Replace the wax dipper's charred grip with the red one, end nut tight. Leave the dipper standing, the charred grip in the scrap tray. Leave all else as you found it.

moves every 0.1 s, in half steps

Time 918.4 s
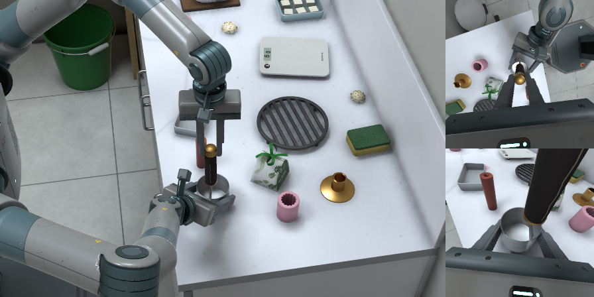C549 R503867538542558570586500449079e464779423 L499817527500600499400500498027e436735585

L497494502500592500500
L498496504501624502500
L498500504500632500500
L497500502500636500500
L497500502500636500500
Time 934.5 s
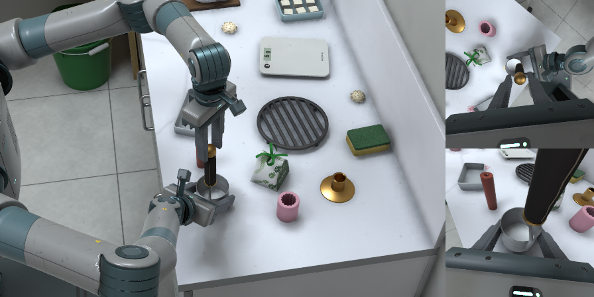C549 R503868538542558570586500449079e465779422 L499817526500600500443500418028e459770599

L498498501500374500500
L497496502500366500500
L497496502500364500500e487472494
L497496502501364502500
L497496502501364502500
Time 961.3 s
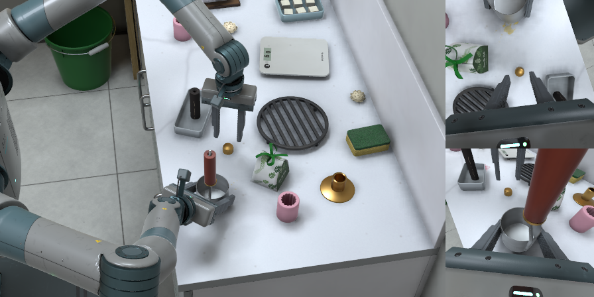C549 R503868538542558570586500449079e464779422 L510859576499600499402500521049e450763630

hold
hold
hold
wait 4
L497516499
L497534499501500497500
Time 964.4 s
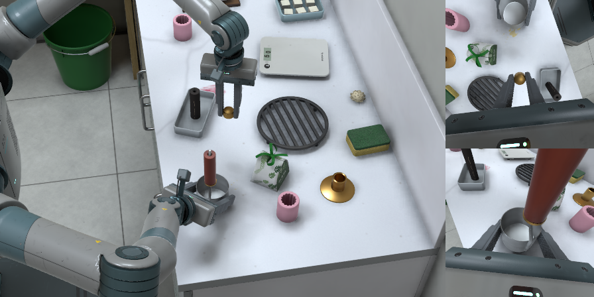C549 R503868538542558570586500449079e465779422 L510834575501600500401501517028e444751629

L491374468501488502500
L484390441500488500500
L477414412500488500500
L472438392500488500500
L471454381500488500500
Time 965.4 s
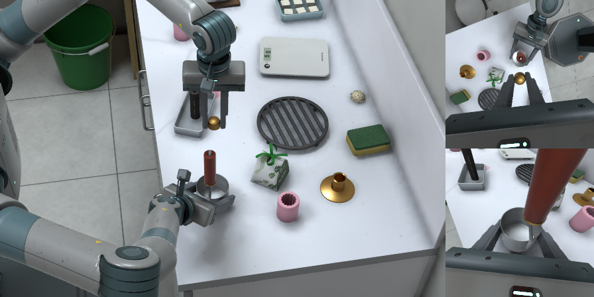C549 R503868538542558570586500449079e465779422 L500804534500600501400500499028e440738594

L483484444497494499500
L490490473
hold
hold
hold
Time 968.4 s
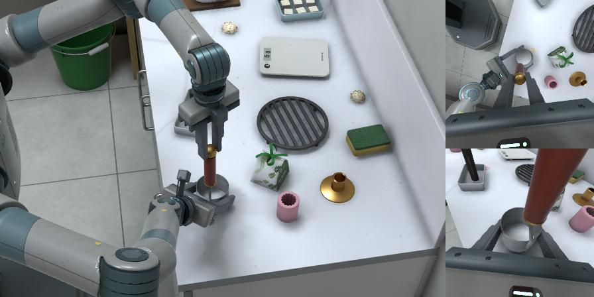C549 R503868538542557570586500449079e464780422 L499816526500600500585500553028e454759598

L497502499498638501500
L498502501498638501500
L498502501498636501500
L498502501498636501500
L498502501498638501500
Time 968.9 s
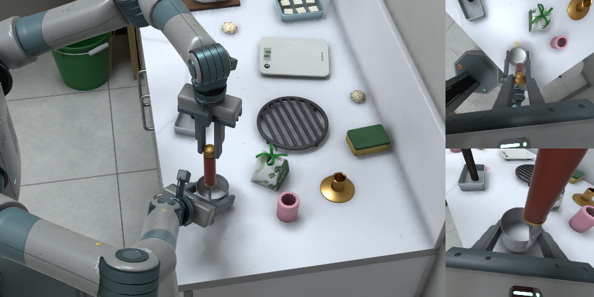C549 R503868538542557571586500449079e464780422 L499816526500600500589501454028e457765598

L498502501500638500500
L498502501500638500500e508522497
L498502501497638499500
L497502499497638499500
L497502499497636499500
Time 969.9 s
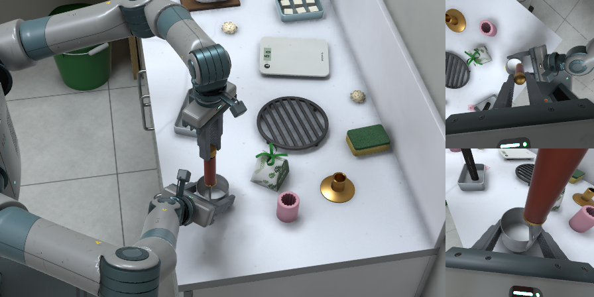C549 R503868538542557570586500448079e465779422 L499817526500600501439500421028e460773597

hold
L497502499
L497502499500494500513e498496497
L497502499500454500500e490474499
L497500502500410500500
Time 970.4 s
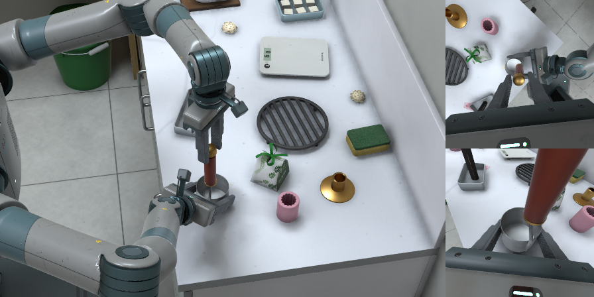C549 R503868538542558570586500449079e465779423 L499817526500600501451501413041e459772598

L497496502500378500500
L497496502498368501500e492476498
L499498503499364498500
L499496503499364498500
L497498502500364500500
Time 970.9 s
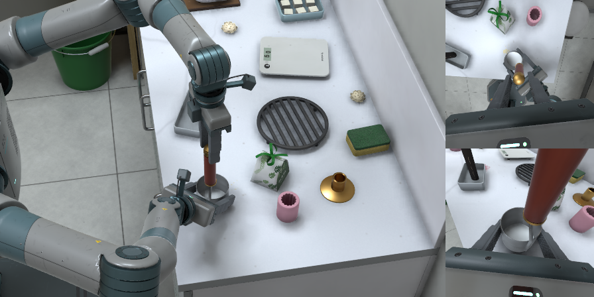C549 R503868538542558570586500449079e465779422 L499817526500600501548501412041e457765598

L497498502500364500500
L497498502500364500500e489476498
L498498501499364498500
L498496501499364498500
L497498502499364498500
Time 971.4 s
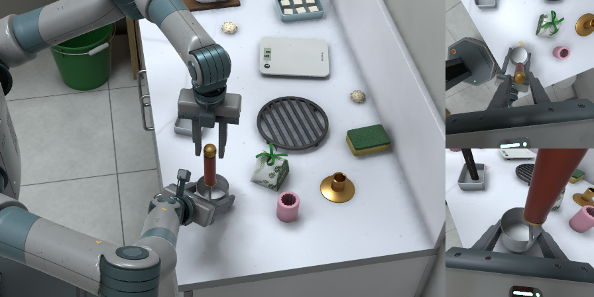C549 R503868538542558570586500449079e465779422 L499817526500600500600500497041e454759598

L497496502500364500500e485472491
L497498502500366500500
L498496501500370500500
L498498501499372498500
L498498501499372498500
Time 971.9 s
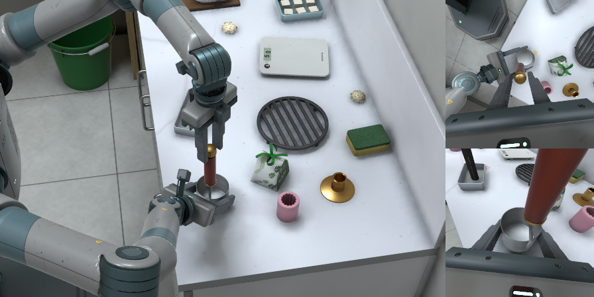C549 R503868538542558570586500449079e465779422 L499817526500600500555500583041e450753596

L497498502500370500500
L497498502500366500500
L497498502500364500500
L497498502500364500500
L498496501500364500500
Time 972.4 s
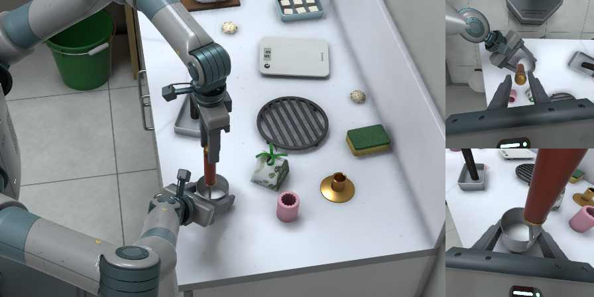C549 R503868538542558570586500449079e465779422 L499817526500600500457500590041e446746594

L498496501500364500500
L498496501502364499500
L497498502502366499500
L497498502500368500500
L498498504499402498500
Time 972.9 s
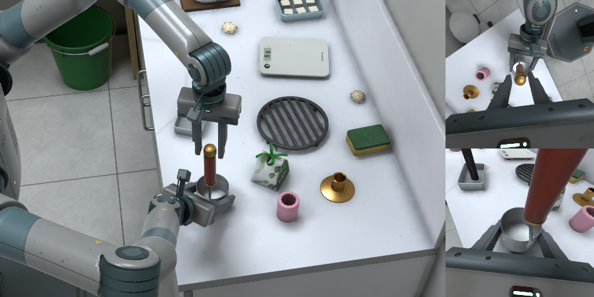C549 R503868538542558570586500449079e465779422 L499817526500600500401500511041e440739588

L497498502500446500500
hold
hold
hold
L499498506
L500498507
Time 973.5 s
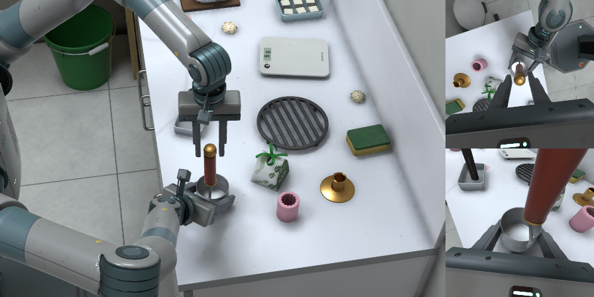C549 R503868538542558570586500449079e465779423 L499817526500600500400500496041e439738586

L500498507499500498500
hold
hold
hold
L497498502500548500460
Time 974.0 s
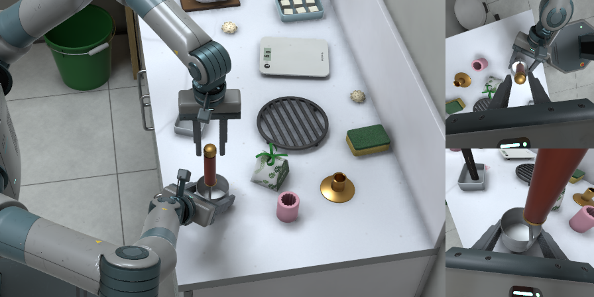C549 R503868538542558570586500449079e465779422 L499817527500600500400500496041e439737587

L497498502500594500500
L497498502500626500500
L498498501500632500500e530536521
L497498502500634500500
L496498500500636500500
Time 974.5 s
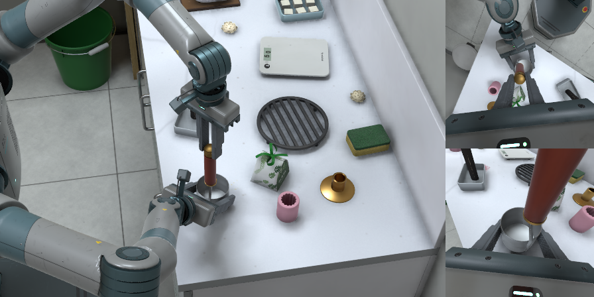C549 R503868538542557570586500448079e465779422 L499817527500600500431500573027e444743592

L497498502500636500500
L497498502498636501500
L497498502498636501500
L497498502500636500500e523538509
L497498502500636500500
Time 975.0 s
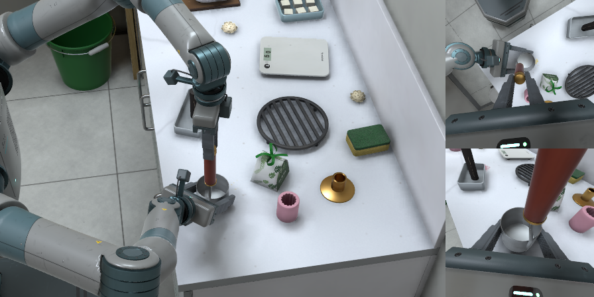C549 R503868538542557570586500449079e465779422 L499817527500600500529500596027e450751597

L497498502500636500500
L497498502500636500500
L497498502500636500500
L497498502500636500500e518530498
L498498501501636502500
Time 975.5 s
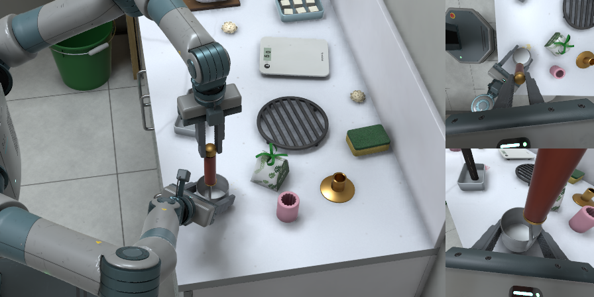C549 R503868538542557570586500448079e465779422 L499817527500600500597500524027e454758599

L498498501500636500500
L497498502500636500500
L497498502500636500500
L497498502500636500500
L497498502500636500500
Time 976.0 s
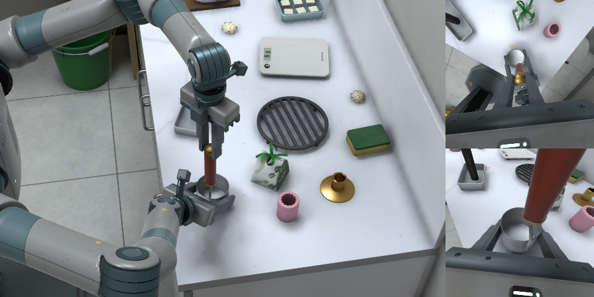C549 R503868538542557570586500448079e465779422 L499817527500600500569500428027e457765599

L497498502500636500500
L498498501500636500500e508522495
L498498501500636500500
L498498501500636500500
L496498500500628500500
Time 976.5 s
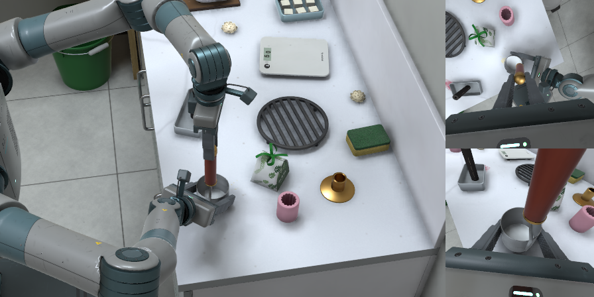C549 R503868538542557570586500449079e464780422 L499817527500600500473500404027e458770599

L497498502500588500500
L497498502500546500500
hold
hold
hold
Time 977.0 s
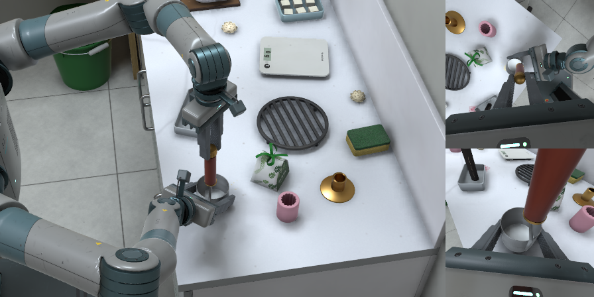C549 R503868538542557570586500448079e464780422 L499817527500600500437500422027e459772599

L496498500500454500514e490472499
L497498502500406500500
L497498502500374500500e485460498
L498498501500366500500
L498498501500364500500
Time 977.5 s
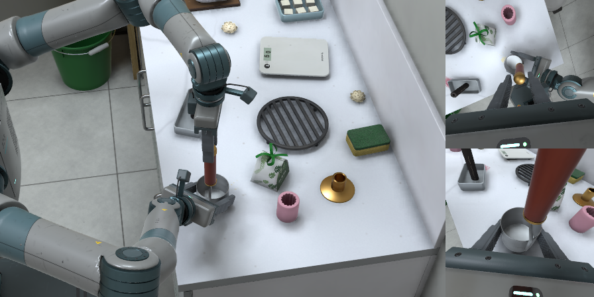C549 R503868538542557570586500449079e465780422 L499817527500600500497500400041e457765599

L498498501500364500500
L497498502500364500500
L497498502499364498500e488474496
L497498502500364500500
L497498502500364500500
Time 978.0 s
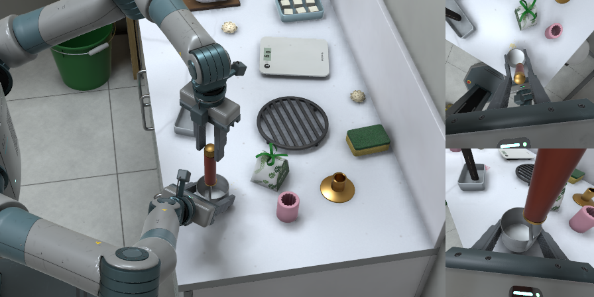C549 R503868538542557570586500449079e464780422 L499817527500600500585500447041e454759598

L497498502500366500500
L497498502500366500500e485470491
L497496502499368498500
L497496502499372498500e491478489
L497498502500372500500
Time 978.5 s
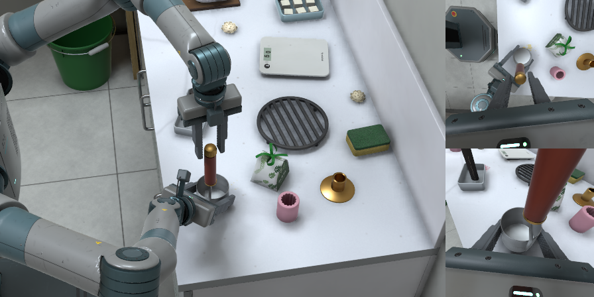C549 R503868538542557570586500449079e465780422 L499817527500600500589500545041e450752597

L498498501500370500500
L498498501500366500500
L496498500500364500500
L497498502500364500500
L497498502500366500500e477468475
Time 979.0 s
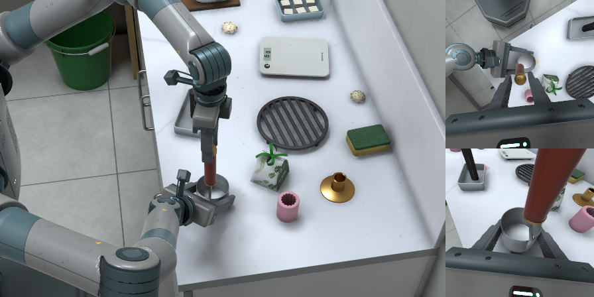C549 R503868538542557570586500449079e465780422 L499817527499600500508500600041e447747594

L497496502502366499500
L497496502502364499500
L497498502500364500500
L498498501500364500500
L498498501500364500500
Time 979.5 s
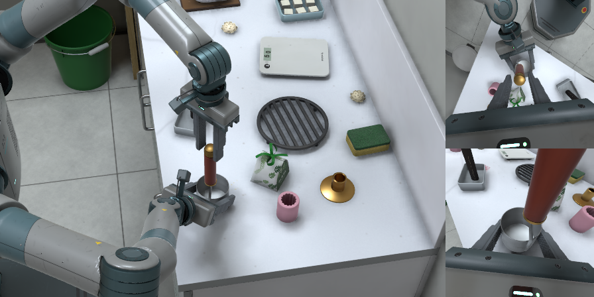C549 R503868538542557570586500449079e465780422 L499817527499600500418500558041e440739589

L497498502502368499500
L497498502502402499500
L497496502499448498500
hold
L498498504500496500500
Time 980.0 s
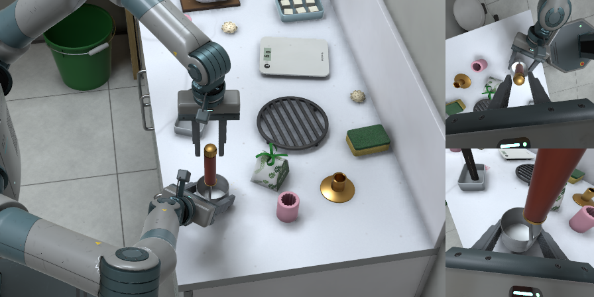C549 R503868538542557570586500449079e465780422 L498817526500600500400500497041e436735584

hold
hold
hold
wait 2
Le501502494
hold
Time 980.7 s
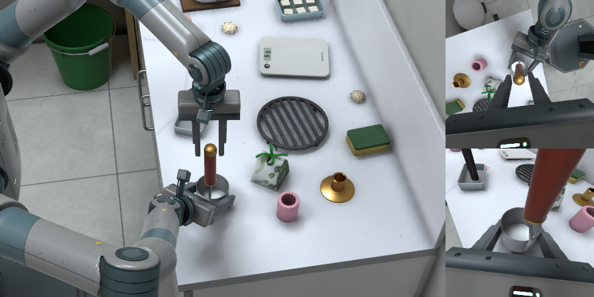C549 R503868538542557570586500449079e465780422 L499817527500600500400500497041e436735583

L497498502
hold
hold
L499498503
L500498504e512512507
L500498504499500498500
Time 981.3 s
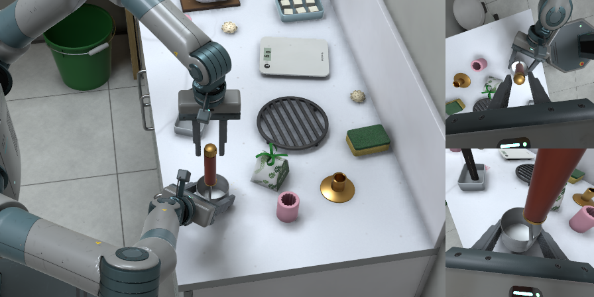C549 R503868538542557570586500449079e465780422 L499817527500600500400500497041e436735583

L499498503
hold
hold
hold
L497498502500546500460e528528525
L497498502500592500500
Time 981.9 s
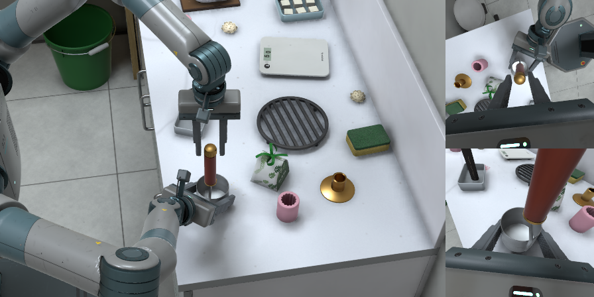C549 R503868538542557570586500449079e465780422 L499817527500600500400500503035e437736585

L498498504500624500500
L498498504500634500500
L497500502500636500500
L497500502500636500500
L497500502500636500500
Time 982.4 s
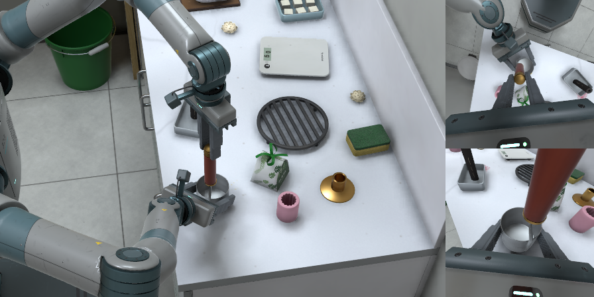C549 R503868538542557570586500448079e465780422 L499817527500600500449500586028e445744594

L497500502500636500500
L497500502500636500500
L497500502500634500500
L497500502501630502500e522536505
L498500504501628502500e514524500
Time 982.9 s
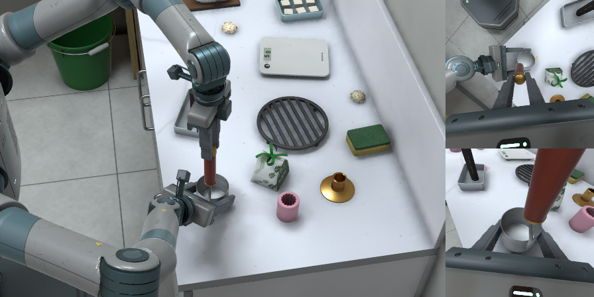C549 R503868538542557570586500448079e465780422 L499817527500600500547500588028e450752597

L498500504500628500500
L497500502500632500500
L497500502502634499500
L497500502502636499500
L497500502502636499500e516530499
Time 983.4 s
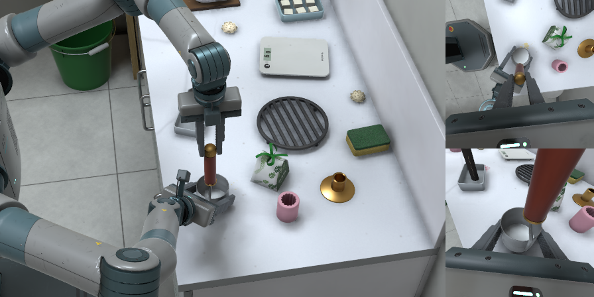C549 R503868538542557570586500449079e465780422 L499817527500600500600500507028e453758599

L497500502500636500500
L497500502500636500500
L498500501500636500500
L498500501500636500500
L498500501500636500500
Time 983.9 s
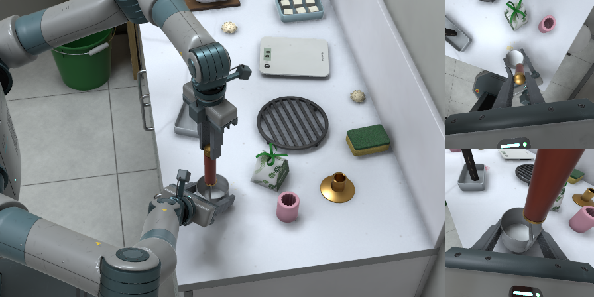C549 R503868538542557570586500449079e465780422 L499817527500600500556500417028e456765600

L497500502500636500500e510524496
L497500502500636500500
L497500502500636500500
L497500502502632499500
L497500502500598500500
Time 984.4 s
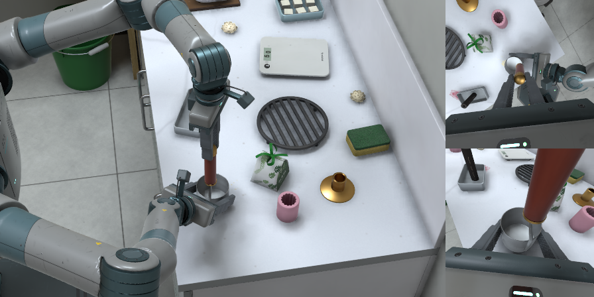C549 R503868538542557570586500449079e465780422 L499817527500600500458500409028e458769600

L497500502500554500500
hold
hold
hold
L498500501502454499513
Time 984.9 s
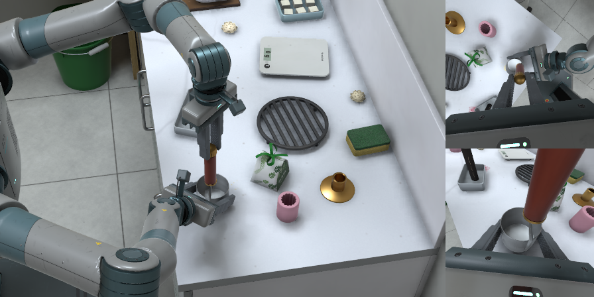C549 R503868538542557570586500448079e465780422 L499817527500600499437500422028e459771600

L498500501500406500500
L497500499500374500500
L496496500500366500500e491476496
L497496502500364500500
L497496502500364500500
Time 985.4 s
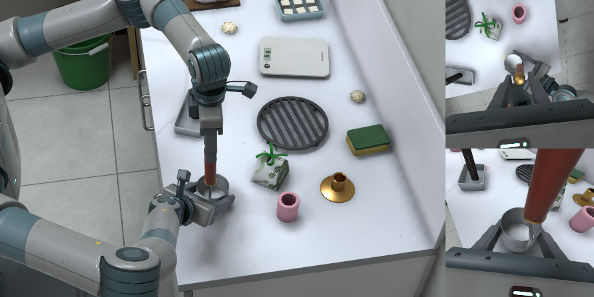C549 R503868538542557570586500449079e465780422 L499817527500600500518500402041e457766599

L497498502500364500500
L498498501500364500500
L498498501500364500500e488474493
L498498501499364498500
L497498502499364498500
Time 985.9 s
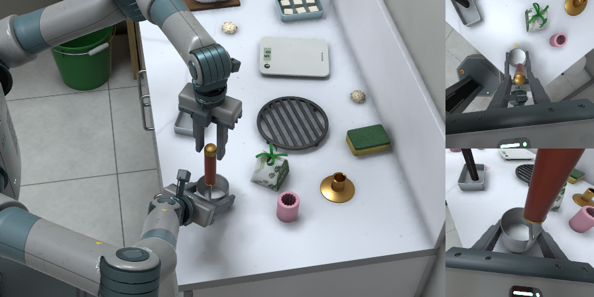C549 R503868538542557570586500449079e465780422 L499817527500600501594500466041e455761599

L497498502499364498500
L497498502500364500500
L497498502500364500500e484472486
L498498501500364500500
L498496501499364498500
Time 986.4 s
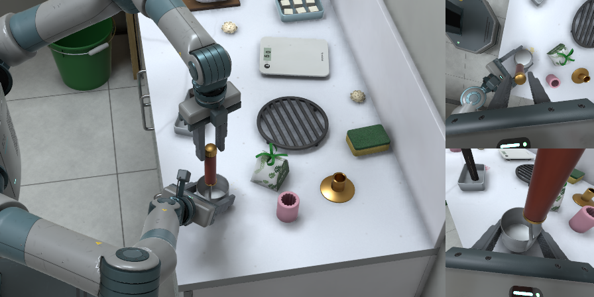C549 R503868538542557570586500449079e465780422 L499817527500600501577500564041e451754597

L498496501499364498500
L497498502500364500500e480468484
L497498502500364500500
L498498501500364500500
L498498501500364500500
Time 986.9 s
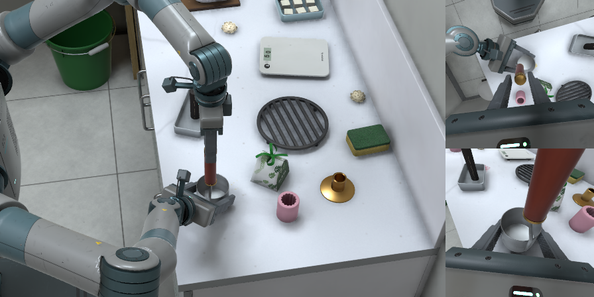C549 R503868538542557570586500449079e465780422 L499817527499600500483500599041e446746594

L498498501500364500500
L497496502500366500500
L497498502502366499500e471468466
L497498502502364499500
L498498501502372499500
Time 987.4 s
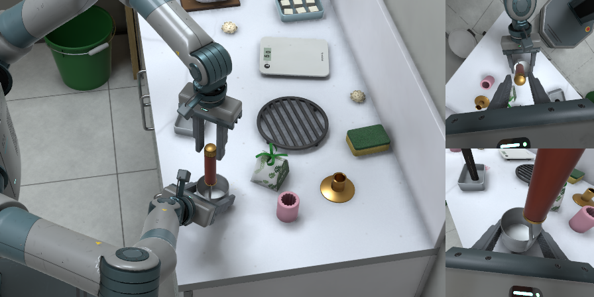C549 R503868538542557570586500449079e465780422 L499817527500600500406500535041e440739588

L498496501500410500500
hold
L497498502499486498500
hold
L497498502
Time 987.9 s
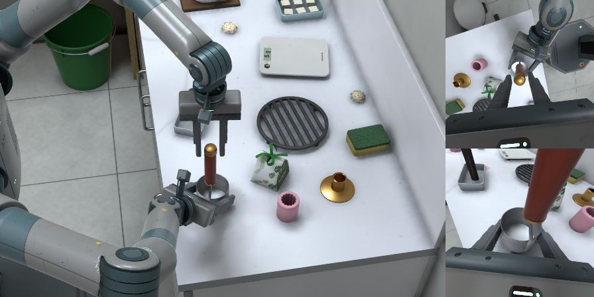C549 R503868538542557570586500449079e465780422 L499817527500600500400500496041e438736585

hold
L498498504
hold
L498498504
L498498504
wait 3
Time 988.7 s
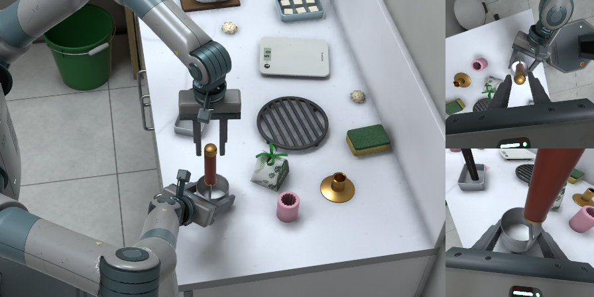C549 R503868538542557570586500449079e465780422 L499817527500600500400500496041e438736586

L497498502500546500460
L497498502500592500500
L497498502500624500500
L497498502500634500500
L497498502500636500500
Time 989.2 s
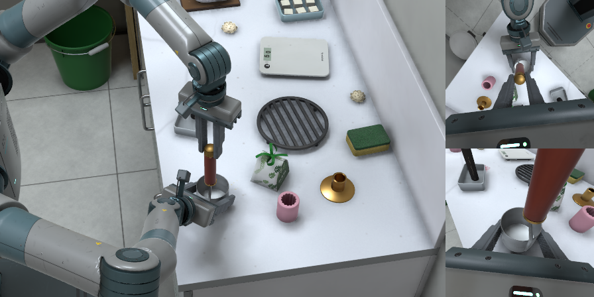C549 R503868538542557570586500448079e465780422 L499817527500600500418500557027e442740591

L497498502500636500500e531538518
L497498502501636502500
L497498502501636502500
L497498502500636500500
L498498504500634500500
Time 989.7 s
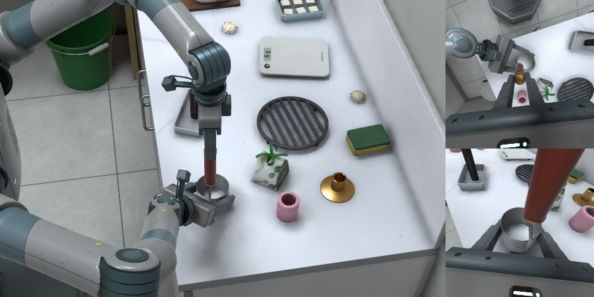C549 R503868538542557570586500448079e465780422 L499817527500600500508500600027e448748596

L497498502500636500500
L497498502500636500500e522536505
L497498502500636500500
L497498502500636500500
L497498502502636499500
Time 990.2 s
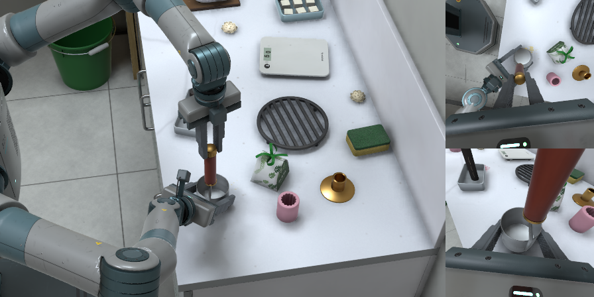C549 R503868538542557570586500448079e465780422 L499817527500600499590500543027e452756599

L497498502502636499500
L498498501500636500500
L497498502500636500500e517530496
L497498502500636500500
L497498502500636500500
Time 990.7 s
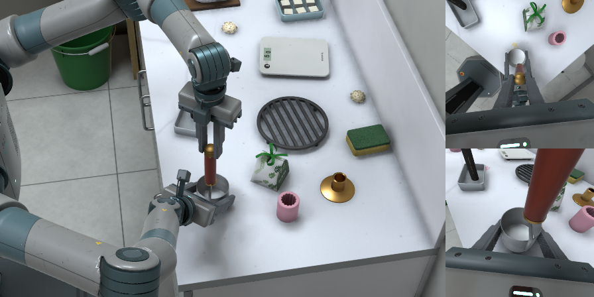C549 R503868538542557570586500448079e465780422 L499817527500600499583499444027e455762600

L497498502501636502500
L497500502503636501500
L497500502502636499500
L497498502500636500500
L497498502501636502500e508520490
